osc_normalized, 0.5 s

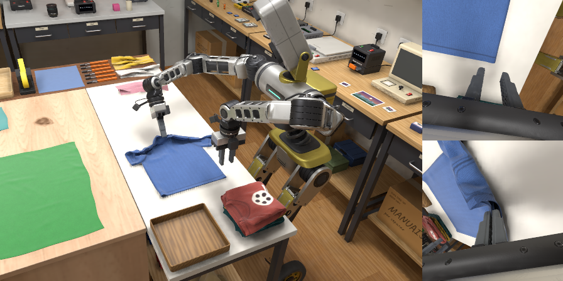R 483 -203 904, 1 59 -80, -10 -80 -59, 2. L 354 91 945, 0 0 -100, -100 2 0, 29. Base. Camera 905 961 1767, -39 -71 -58, -89 45 5

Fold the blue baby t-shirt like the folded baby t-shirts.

[-0.002, -0.107, -0.123, 0.173, 0.002, -0.024, 1.00, 0.000, 0.000, 0.000, 0.000, 0.000, 0.000, 0.48, 0.000, 0.000, 0.000]
